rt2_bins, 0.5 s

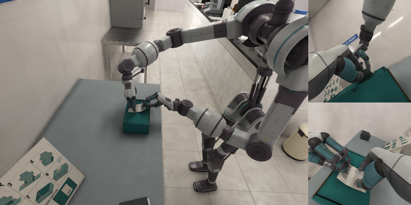R 676 -8 887, -20 5 -98, 4 100 4, 16, tips 18 33 153, 23 84 154, 9 55 93. L 605 -17 899, 88 -1 -47, -47 1 -88, 0, tips 22 -49 153, 30 -64 155, 6 -65 154. Base. Camera 637 792 1575, -8 -77 -63, -100 4 8

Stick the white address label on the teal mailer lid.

0 119 128 129 128 128 128 214 130 127 128 128 128 128 128 128 128 129 128 128 128 128 128 255 128 128 128 128 128 128 128 127 128 128 128 128
